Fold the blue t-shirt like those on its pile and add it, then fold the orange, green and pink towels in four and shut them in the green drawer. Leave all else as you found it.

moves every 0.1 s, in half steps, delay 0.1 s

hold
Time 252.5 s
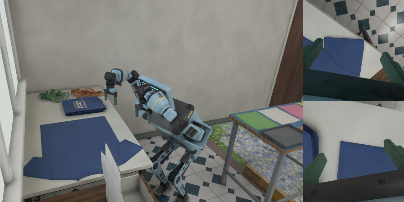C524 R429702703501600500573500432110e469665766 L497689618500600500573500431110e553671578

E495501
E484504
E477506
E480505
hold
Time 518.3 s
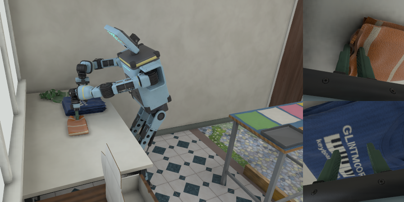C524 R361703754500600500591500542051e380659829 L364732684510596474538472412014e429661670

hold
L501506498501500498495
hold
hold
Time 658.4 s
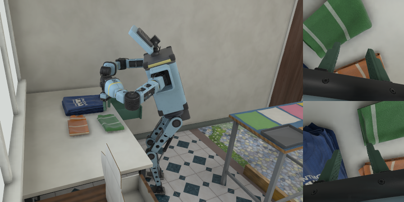C524 R418694713498600494545496411049e439644791 L429693659500600500467500406049e479649600

R502494510508498498500e500486496
R502496506e500490498
R500498504502500500500
hold
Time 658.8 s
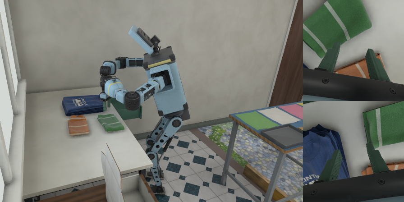C524 R418693715500600499546500411049e439641790 L429693659500600500467500406049e479649600

R500500500
hold
hold
R500510494500500500503 L510500486500498500500
R500524488 L524500470500496500500
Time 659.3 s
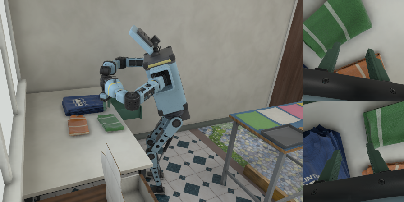C524 R418693715500600500546500411049e439641790 L429693659500600500467500406049e479649600

R502538480 L538500450500494500500
R502546476 L548498438500492500500
R502550474 L552498434500490500500
R502550474500500500503 L554500432500492500500
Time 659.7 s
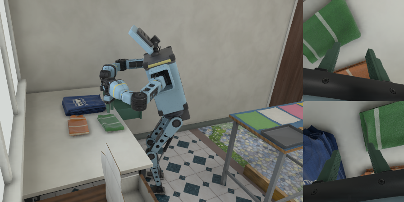C524 R419702710500600500546500411052e440645786 L437693647500600500472500404049e490646594

R502552474 L552498432500492500500
R500552474 L552498432498490500500
R500552474 L552500434498490500500
R500548476500498500500 L552500436500492500500
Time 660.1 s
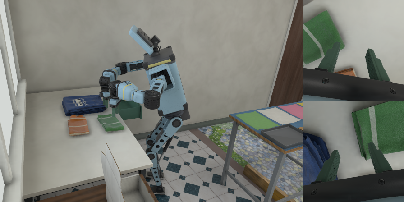C524 R419712705500600500546500411055e442651779 L449693633500600500479500402049e509639588

R502540480 L542500446500494500500
R502528484 L530500462500494500500
R500516492 L514500480
hold
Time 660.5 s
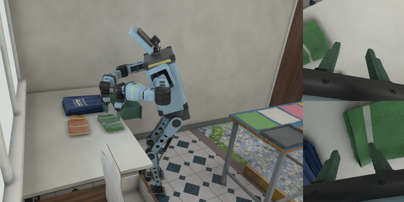C524 R419720701500600500547500412055e444656774 L457693623499600500484500401049e525632587

L500500500
hold
R500500500500500500503
R504506498494500498500e496500508
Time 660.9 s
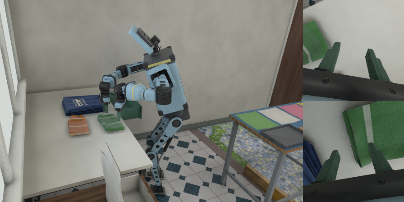C524 R419720701500600500547500412055e444656774 L457693622499600500484500401049e526631587

R506514496488500494500
R508522494482500490500
R512528492476500488500
R510532494480498490500
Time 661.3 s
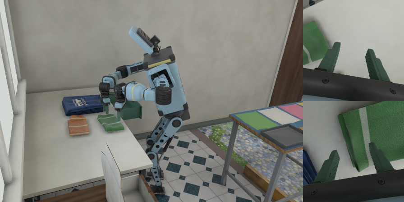C524 R421724700506599490547488412058e444658777 L457693622499600500484500401049e526631587

R506532496486498492500
R502534498492500496500
R500534500
R500526500
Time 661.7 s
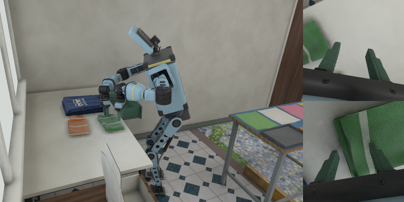C524 R422731699511598481546478414058e445665780 L457693622499600500484500401049e526631587

R500518500
R500512500
hold
hold
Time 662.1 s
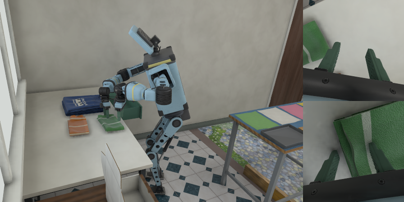C524 R422733699510598481546478414058e446667780 L457693622499600500484500401049e526631587

hold
R502508500498500498497
R502508498496500498492
R504508496496500498500
R506506490494500496493
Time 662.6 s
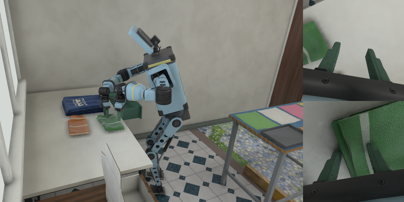C524 R422733699511597480546477414050e446667780 L457693623499600500484500401049e526631587

R506506488492500496500
R504506490492500496492
R506506488490498496500
R504506490490500496494
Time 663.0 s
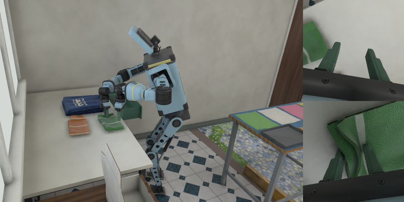C524 R423733698513596476545472415036e447668781 L457693622499600500484500401049e526631587

R506506490490500494500
R504506492490500494494
R506506490488500494500
R504504492490500494493
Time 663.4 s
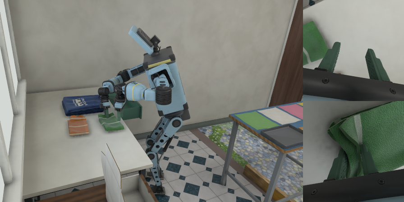C524 R423733696517594469544465418026e447670782 L457693622499600500484500401049e526631587

R506506490492500494500
R504504494494500496492
R504504496496500498500
hold
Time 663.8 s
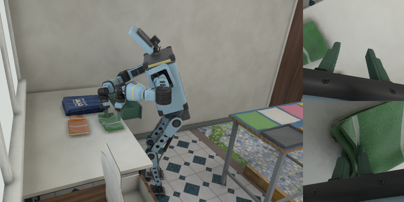C524 R424733695520591463543458420016e448672783 L457693622499600500484500401049e526631587

hold
R502504500500500500492
hold
R502506500500500500493
